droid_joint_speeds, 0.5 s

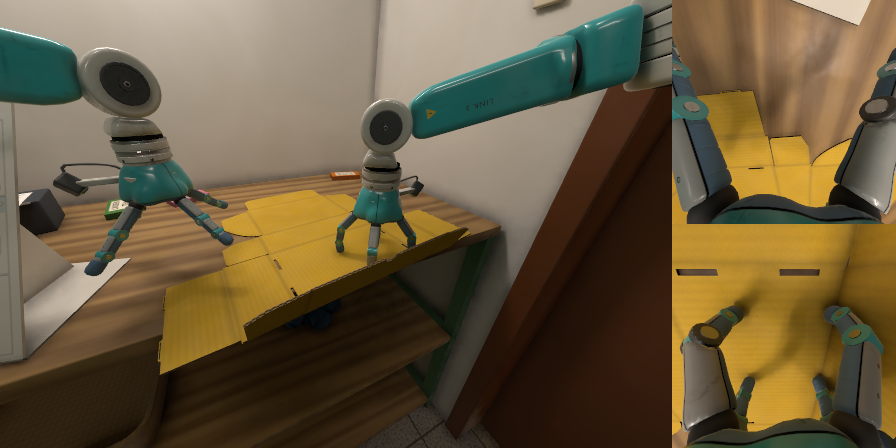R joints 74 45 -86 91 -97 72 92, 474 -185 864, 0 0 -100, -87 49 0, 110, tips 0 -62 123, 62 0 123, 0 61 123, -62 0 123. L joints 77 33 -75 73 84 -82 -70, 532 137 910, 0 -1 -100, 57 82 -1, 126, tips 0 104 100, 104 0 100, 0 -104 100, -104 0 100. Torso joints 481. Base. Head -16 28. Camera 164 -25 1103, 85 -24 -47, -27 -96 0

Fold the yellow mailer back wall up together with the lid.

[0.00, -0.02, 0.00, -0.05, 0.01, 0.00, -0.03, 0.13, 0.000, 0.000, 0.000, -0.002, 0.000, -0.002, 0.000, 0.000, 0.000, 0.000, 0.000, 0.002, 0.00, 0.00, 0.00, 0.00, 0.00, 0.00, 0.00, 0.00, 0.000, 0.000, 0.000, 0.000, 0.000, 0.000, 0.000, 0.000, 0.000, 0.000, 0.000, 0.000, 0.000, 0.000, 0.000, 0.000, 0.00, 0.00]
